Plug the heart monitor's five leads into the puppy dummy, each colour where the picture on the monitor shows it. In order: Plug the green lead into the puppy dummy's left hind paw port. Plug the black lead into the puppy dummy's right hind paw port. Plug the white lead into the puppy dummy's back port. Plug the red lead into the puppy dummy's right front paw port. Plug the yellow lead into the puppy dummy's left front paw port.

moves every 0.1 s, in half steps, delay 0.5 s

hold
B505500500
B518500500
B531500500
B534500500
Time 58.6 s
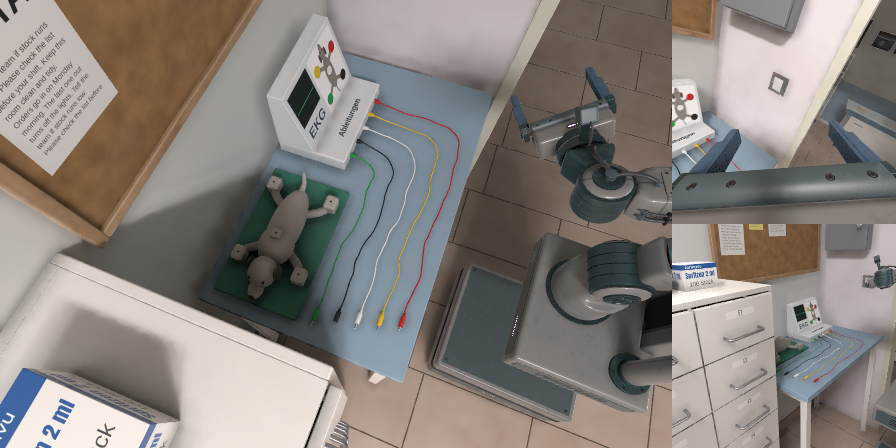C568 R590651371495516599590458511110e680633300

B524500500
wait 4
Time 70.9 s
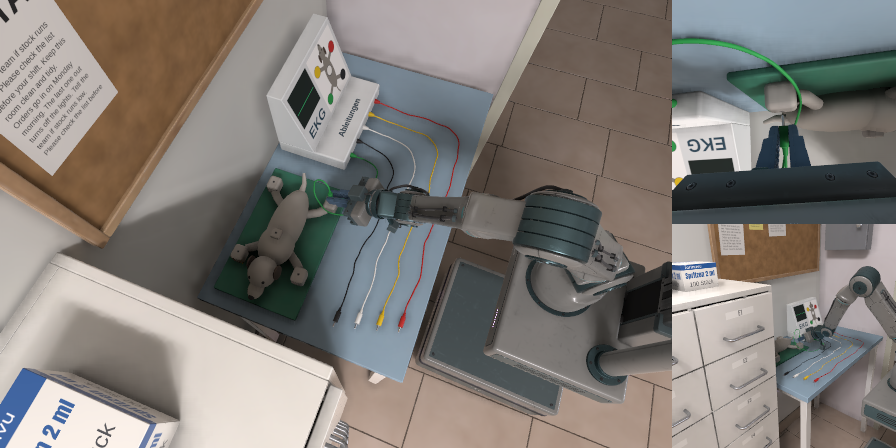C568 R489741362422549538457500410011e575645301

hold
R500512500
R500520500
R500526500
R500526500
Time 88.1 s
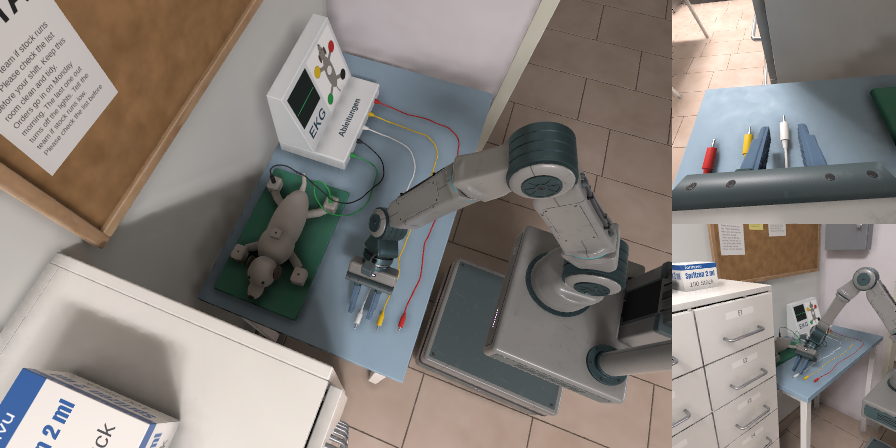C568 R507753289473563427406499534034e575646329

hold
R500504500500500500466
hold
hold
hold
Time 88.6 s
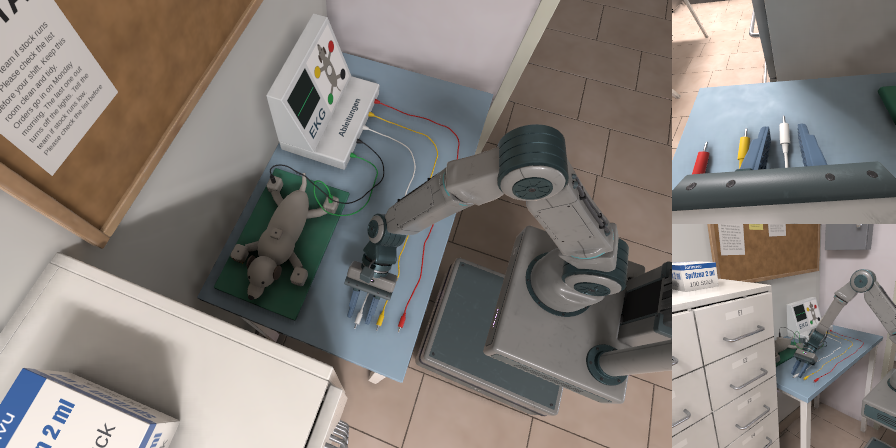C568 R506756288473563427406499534034e573648330

hold
hold
R499494504504498501500
R498484508505496503500
R492470514511492507500
R486466523516486509500
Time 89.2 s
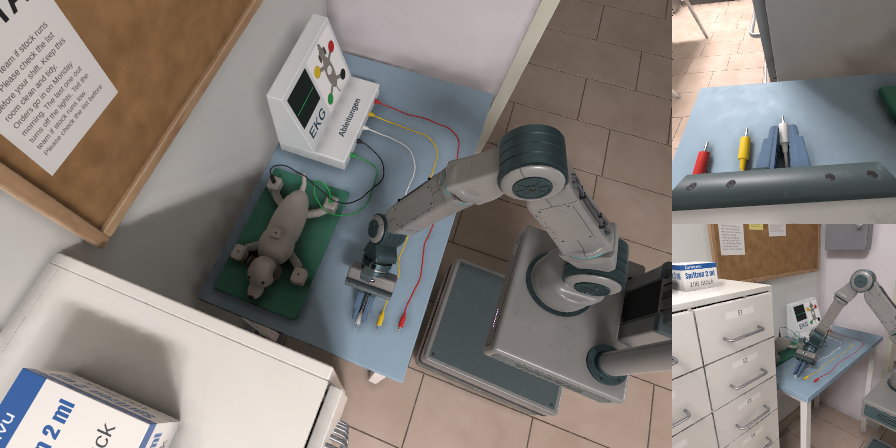C568 R506756288473563427406499534010e573648330

R473462530524480511500
R465462538529476514500
R460460543535472518500
R457462544539470519500
R455462544540468519500
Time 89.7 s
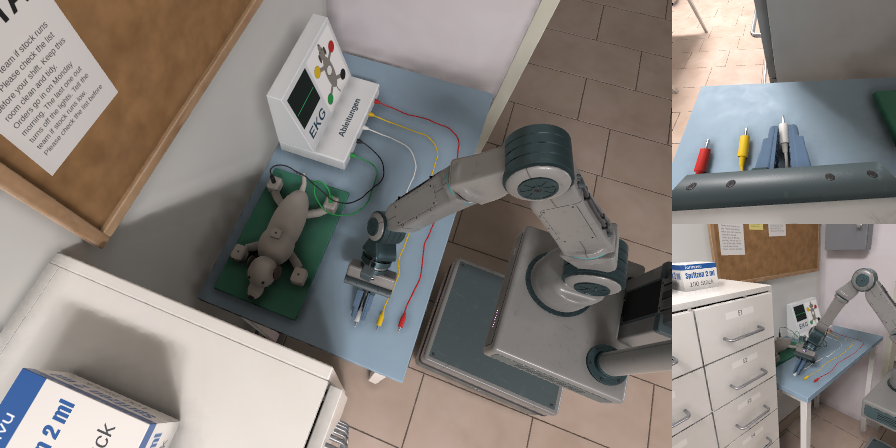C568 R506753289473565429405495531011e575646329

R455466544539468519500
R455466544538470521500
R454468541538470521500
R454470541538470521500
R454472541539470519500
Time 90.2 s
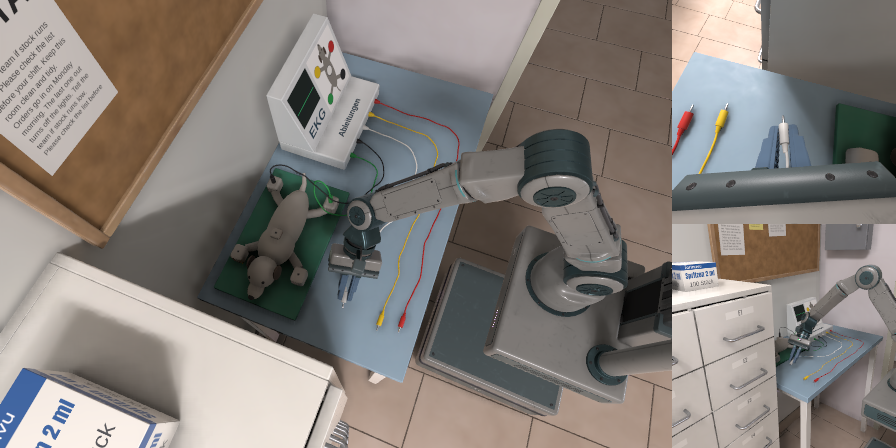C568 R497744299478579443403477506011e578643323

R456472542539468519500
R456474542540468519500
R454476540540470521500
R454478540538470521500
R456478540538470521500
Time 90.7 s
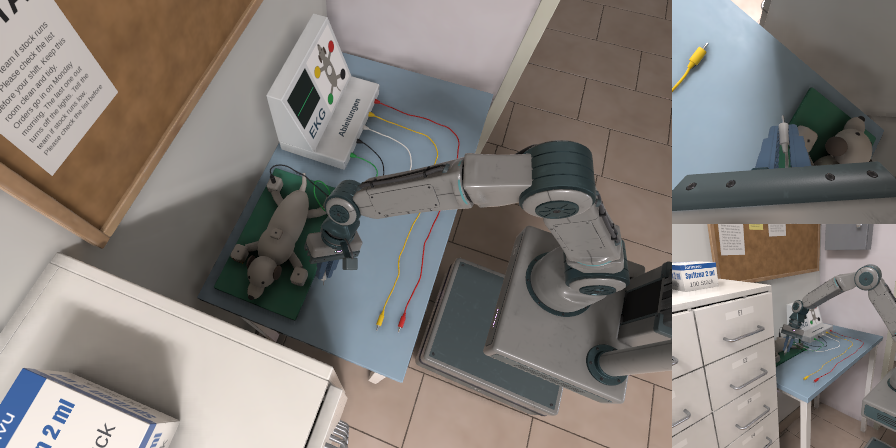C568 R485735310475591467412465469011e578642319

R456480542539470519500
R456482540539470519500
R457484538538468521500
R462488535538470521500
R469492531535472518500
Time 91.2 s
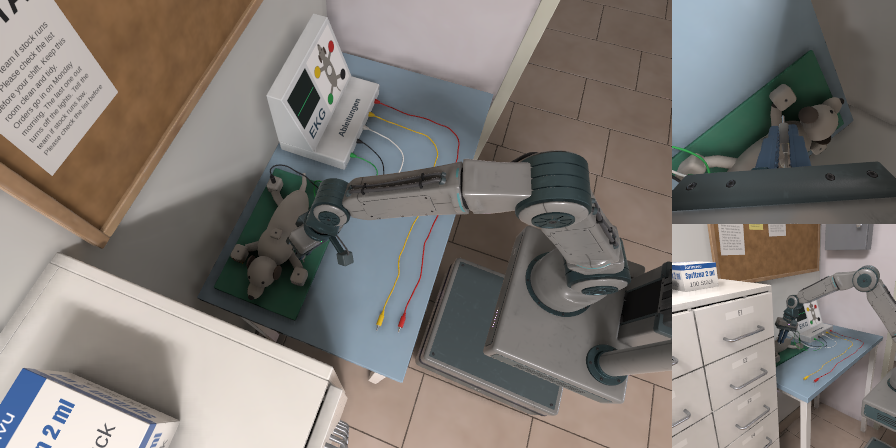C568 R473729321465593491431468435011e576643315

R475498524529476514500
R480502520524482513500
R489506511516488509500
R495506505511492505500
R499504502505496503500
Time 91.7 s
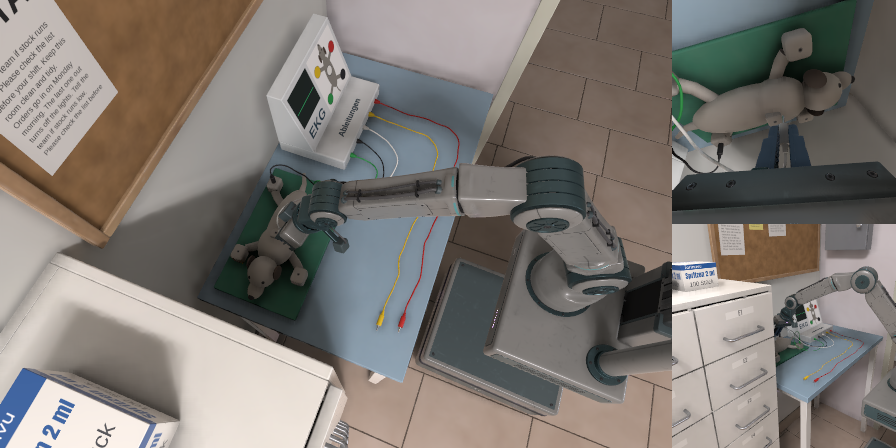C568 R461724332447584512460487409011e574645314

hold
hold
hold
R498506499
R498512499
